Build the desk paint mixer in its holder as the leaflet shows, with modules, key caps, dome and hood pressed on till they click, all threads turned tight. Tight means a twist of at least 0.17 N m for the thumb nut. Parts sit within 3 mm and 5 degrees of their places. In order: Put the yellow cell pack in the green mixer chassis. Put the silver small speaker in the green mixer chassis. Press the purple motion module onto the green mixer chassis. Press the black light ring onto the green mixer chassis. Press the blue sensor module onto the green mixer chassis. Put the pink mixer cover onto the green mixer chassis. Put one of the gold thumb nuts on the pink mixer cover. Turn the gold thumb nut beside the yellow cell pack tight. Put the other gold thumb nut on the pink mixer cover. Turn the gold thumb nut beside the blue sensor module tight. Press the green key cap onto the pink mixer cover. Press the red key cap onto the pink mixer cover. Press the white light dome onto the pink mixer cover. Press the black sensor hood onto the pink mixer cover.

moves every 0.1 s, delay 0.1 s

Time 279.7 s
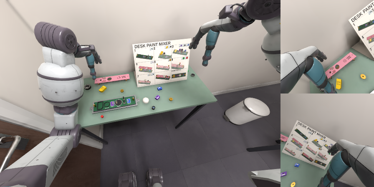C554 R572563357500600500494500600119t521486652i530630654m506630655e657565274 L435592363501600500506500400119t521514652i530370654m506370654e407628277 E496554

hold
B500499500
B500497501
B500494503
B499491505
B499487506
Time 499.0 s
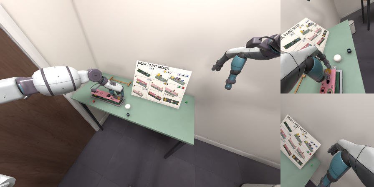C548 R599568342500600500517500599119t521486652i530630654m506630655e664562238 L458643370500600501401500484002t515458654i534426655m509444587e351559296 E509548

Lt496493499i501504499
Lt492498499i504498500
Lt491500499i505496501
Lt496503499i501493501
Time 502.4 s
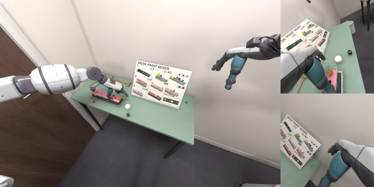C548 R599568342500600500517500599119t521486652i530630654m506630655e664562238 L458640370500600501401500485085t521514652i521371653m509445593e350558296 E509548

hold
Lt500499500i500508502
Lt500495501i500512502
Lt500492502i500514502
Lt500490501i500512500
Lt500489501i500511500
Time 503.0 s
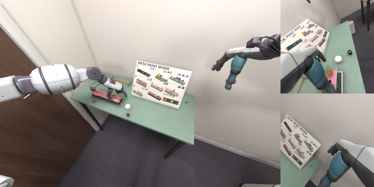C548 R599568342500600500517500599119t521486652i530630654m506630655e664562238 L458640370500600501401500485075t522510653i521382655m509445593e350558296 E509548

Lt500489500i500504500
Lt500490500i500504500
Lt500494500i500501500
Lt500499500i500506500m500500499
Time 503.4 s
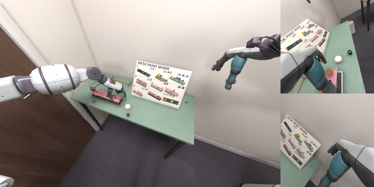C548 R599568342500600500517500599119t521486652i530630654m506630655e664562238 L458640370500600501401500485057t522496654i521391655m509445593e350558296 E509548

Li500501500m499500500
Lt500498500i500501500
hold
Lt500497500
Lt500501500m501500500
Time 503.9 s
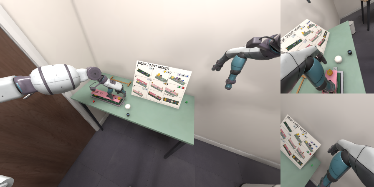C548 R599568342500600500517500599119t521486652i530630654m506630655e664562238 L458640370500600501401500485053t522493654i521394655m508445593e350558296 E509548

Lt500496500i500506500m501500499
Lt500501500i499500500m501500500
Lt500497500i500501500
Lt500496498i500502495
Lt500492492i501505492
Lt501491488i501504492
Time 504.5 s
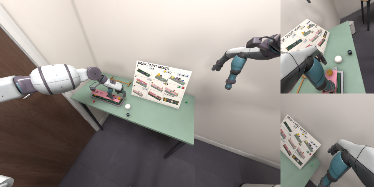C548 R599568342500600500517500599119t521486652i530630654m506630655e664562238 L458640370500600501401500485048t522490653i521397654m509445593e350558296 E509548

Lt500497493i501503492
Lt500499495i501502494
Lt500498498i500501500
Lt501494496i500503501m500500498
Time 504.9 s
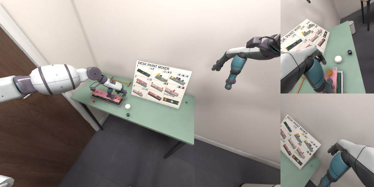C548 R599568342500600500517500599119t521486652i530630654m506630655e664562238 L458640370500600501401500485037t522482644i523404643m509445593e350558296 E509548

Lt501499497i501501497m499500500
L500504501t501497492i502504491
L500508501t501495493i502506492m500500501
L501511501499500500500t501491494
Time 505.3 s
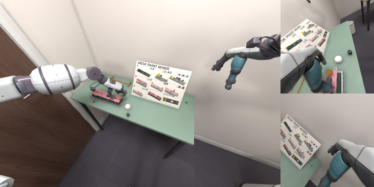C548 R599568342500600500517500599119t521486652i530630654m506630655e664562238 L458640370500600501401500485032t523478640i523406642m508445592e350558296 E509548

L501511501t500497498
L501511502i500504500
L501511501
L501511501t500499500
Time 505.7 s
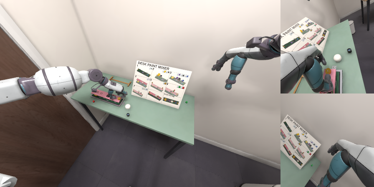C548 R599568342500600500517500599119t521486652i530630654m506630655e664562238 L458645370500600500401500485023t524472633i525412635m509445593e352560297 E509548

L500510501499500500500
L500506501t501496499i501503498m500500499
L500502501t500498500i500500499m500500501
Li500502500m500501500
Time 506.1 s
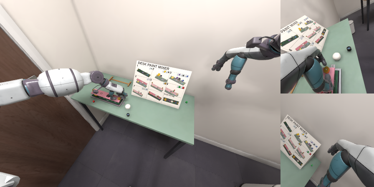C548 R599568342500600500517500599119t521486652i530630654m506630655e664562238 L458649371500600499401500485021t524471633i525415635m509445593e353562298 E509548

Lt500499501i500499501m500500501
Lt500499500
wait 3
L501501500t500498500i500502500
Lt500495500i500505500
hold
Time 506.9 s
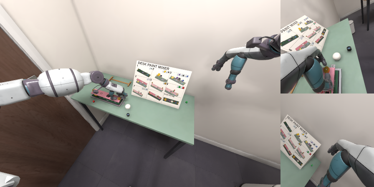C548 R599568342500600500517500599119t521486652i530630654m506630655e664562238 L459649371500600500401500485018t524469633i526415635m509446593e353562298 E509548

L500500500501499500500i500505500
Lt500502500i501505500
L500500500500500500500t500503500i501505500
L500500500i501505500
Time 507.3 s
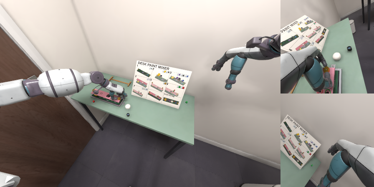C548 R599568342500600500517500599119t521486652i530630654m506630655e664562238 L459649371500600500401500484011t524465633i526421635m509446593e353562297 E509548

Lt500500499i500501500
Lt501493498i501506497m500500498
Lt501486495i502511494m500501496
Lt501485495i502513493
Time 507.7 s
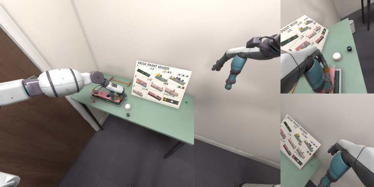C548 R599568342500600500517500599119t521486652i530630654m506630655e664562238 L459649371500600500401500484012t524467633i527424636m509446593e353562298 E509548

Lt501489496i502510495m500500496
Lt501492498i501509496m500500496
Li502510496m500500496
Lt501493498i501508497m500500496
